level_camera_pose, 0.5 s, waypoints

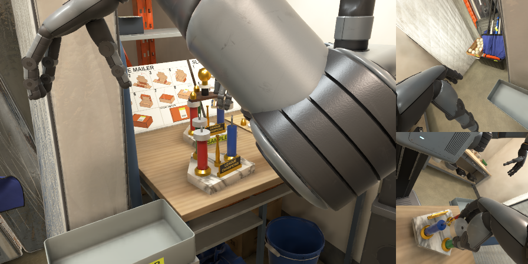R 81 284 936, -16 99 3, -27 -2 -96, 40, tips 16 18 123, 26 75 125, 6 74 124, -13 42 57. L -174 101 453, 0 100 1, 99 -1 16, 96, tips 17 13 122, 29 -106 123, 6 -107 125, -18 -107 121. Base. Camera 509, -1 38 93, 100 3 0
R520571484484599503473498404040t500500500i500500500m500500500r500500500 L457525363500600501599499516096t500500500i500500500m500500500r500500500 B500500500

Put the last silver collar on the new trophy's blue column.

R522573482483599503473498404026t501518496i499490498m500490497
